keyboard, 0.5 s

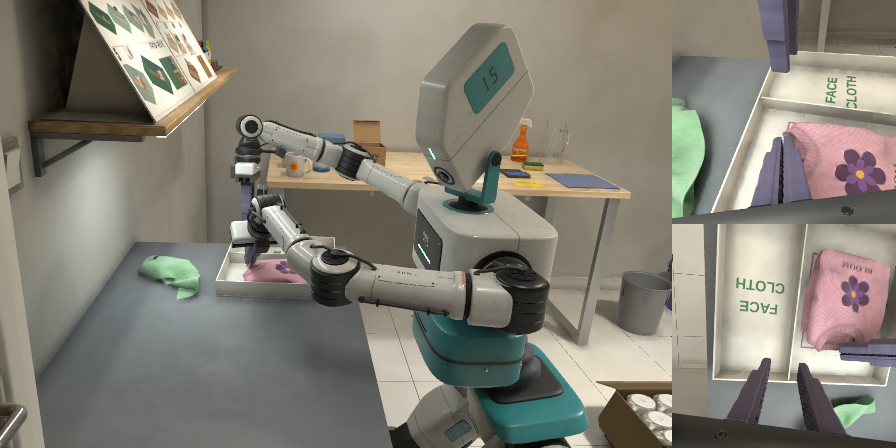R -212 519 1458, 1 99 -14, -2 -14 -99, 36. L -189 572 1342, -24 73 64, 94 0 35, 2. Base. Camera 632, 2 33 94, 100 -5 0

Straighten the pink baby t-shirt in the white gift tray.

L> a5 f25
